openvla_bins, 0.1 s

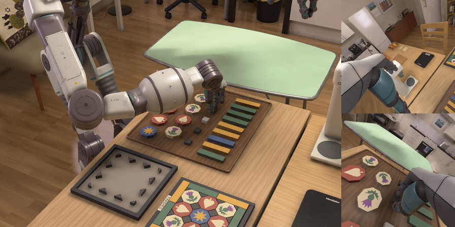R 173 -27 1899, 1 80 59, 49 -52 70, 9, tips 22 38 153, 23 79 155, 9 55 93. L 379 -346 1531, 1 80 59, -65 -45 62, 119, tips 22 14 152, 30 -130 154, 6 -130 154. Camera 1135, -1 -80 -59

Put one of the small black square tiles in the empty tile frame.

128 128 128 128 128 128 0 128 130 128 128 126 128 128 128 127 128 128 128 128 128 128 255 128 128 128 128 128 128 128 128 128
